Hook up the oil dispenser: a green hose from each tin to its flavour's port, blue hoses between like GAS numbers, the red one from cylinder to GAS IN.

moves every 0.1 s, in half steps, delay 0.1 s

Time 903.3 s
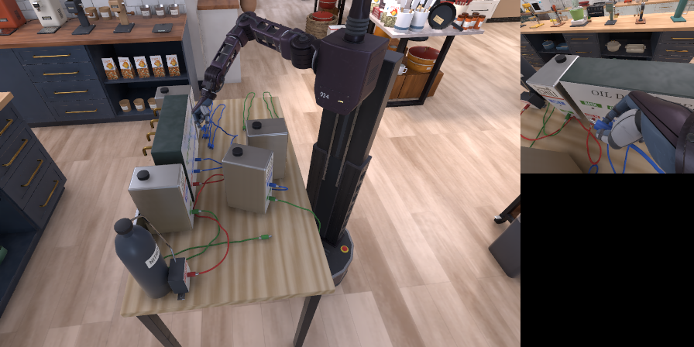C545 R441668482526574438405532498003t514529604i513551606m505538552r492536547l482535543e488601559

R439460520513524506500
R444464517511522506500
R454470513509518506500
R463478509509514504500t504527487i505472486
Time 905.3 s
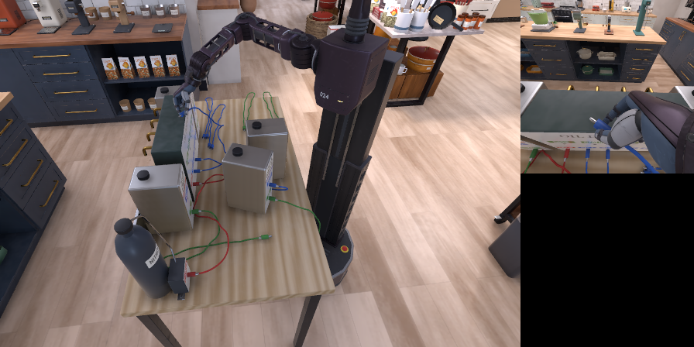C545 R423657489509582443406526523004t515528604i513551606m505538552r492536547l482535543e486600557

hold
Rt501515495
hold
hold
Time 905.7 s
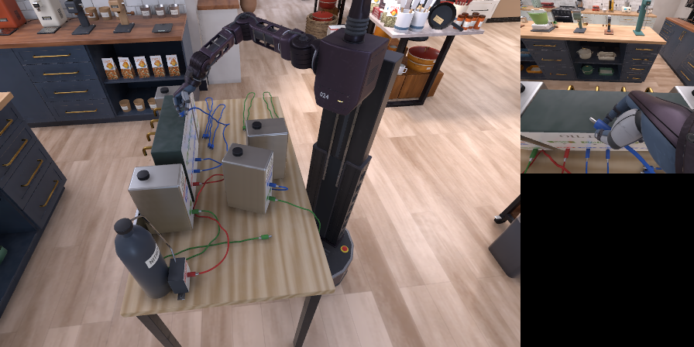C545 R423657489509582443406526523004t515528604i513551606m505538552r492536547l482535543e486600557

hold
hold
hold
hold
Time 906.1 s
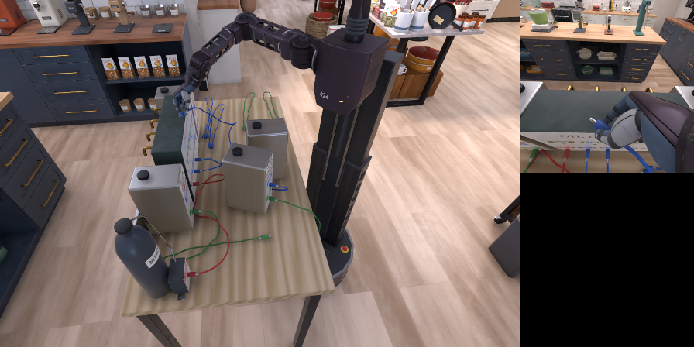C545 R423657489509582443406526523004t515528604i513551606m505538552r492536547l482535543e486600557

Rt500515495
hold
hold
hold
